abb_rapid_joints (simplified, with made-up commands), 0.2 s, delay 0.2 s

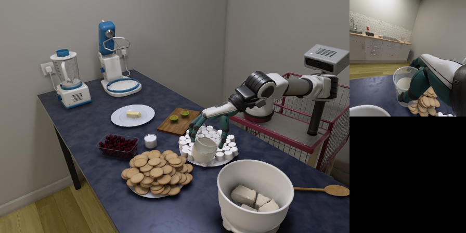R joints -69 68 -102 81 59 48 37, 981 128 263, 45 5 -89, 66 -69 29, 72, tips 15 4 124, 21 91 125, 4 91 125, -12 87 122. Camera 1478 556 739, -56 -65 -51, -74 67 -5
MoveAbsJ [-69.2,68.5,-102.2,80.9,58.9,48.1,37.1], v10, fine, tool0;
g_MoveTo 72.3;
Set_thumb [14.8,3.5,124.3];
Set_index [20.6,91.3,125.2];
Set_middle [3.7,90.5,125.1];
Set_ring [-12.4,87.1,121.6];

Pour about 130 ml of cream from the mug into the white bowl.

MoveAbsJ [-76.6,76.1,-108.0,79.4,52.1,56.1,44.9], v300, fine, tool0;
g_MoveTo 57.5;
Set_thumb [17.6,37.5,119.6];
Set_index [20.0,73.2,125.5];
Set_middle [4.1,81.2,124.3];
